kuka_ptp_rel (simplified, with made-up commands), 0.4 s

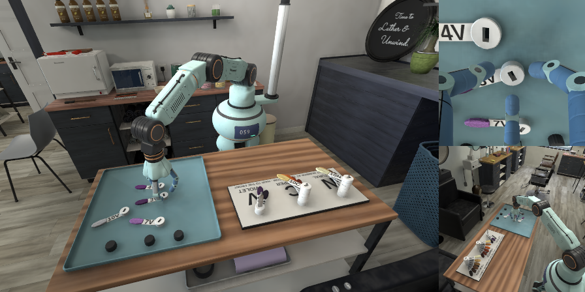R joints 42 64 47 3 64 -88, 500 -463 35, 0 -1 -100, 71 71 -1, 44, tips 0 -30 147, 26 15 147, -26 16 146. Torso joints 309. Base. Camera 1083 -363 567, -83 16 -53, 22 98 -3

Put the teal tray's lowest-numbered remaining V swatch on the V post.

PTP_REL {A1 -0.07, A2 1.28, A3 -0.49, A4 0.01, A5 -0.78, A6 0.03}
GRIP(44.5)
